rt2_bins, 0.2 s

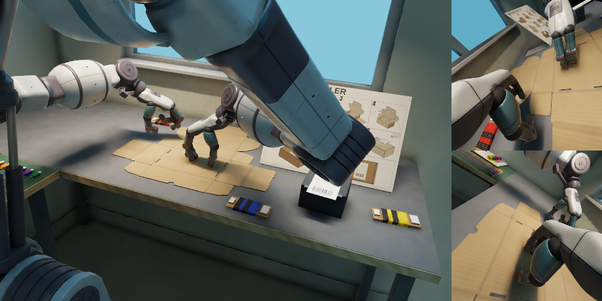R 631 -34 23, 0 0 -100, 22 98 0, 50, tips 22 21 153, 30 91 154, 6 91 154. L 763 164 34, 6 -10 -99, -49 86 -12, 27, tips 24 -25 134, 25 -91 135, 8 -54 93. Base. Camera -349 -413 575, 86 26 -44, 31 -95 5

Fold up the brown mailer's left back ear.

0 128 128 128 128 128 128 156 128 127 128 128 129 129 128 128 128 128 128 128 128 128 128 198 128 128 128 128 128 128 128 128 128 128 128 128
